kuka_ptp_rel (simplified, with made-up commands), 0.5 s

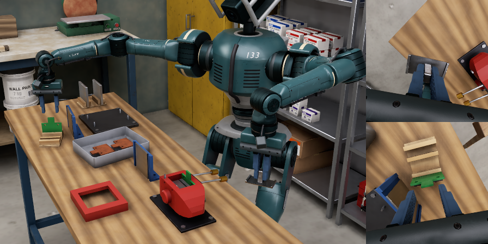R joints 101 87 -109 54 -85 84 111, 324 -721 125, 0 0 -100, 58 -81 0, 42. L joints 117 40 -123 79 -67 80 -144, 540 280 211, 0 0 -100, 9 -100 0, 13. Torso joints 437. Base. Camera 1665 719 865, -79 -48 -39, -52 86 0

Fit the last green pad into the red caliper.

R: PTP_REL {A1 -6.04, A2 -1.63, A3 -2.62, A4 -1.03, A5 4.86, A6 -6.88, A7 -0.18}
L: GRIP(0.0)
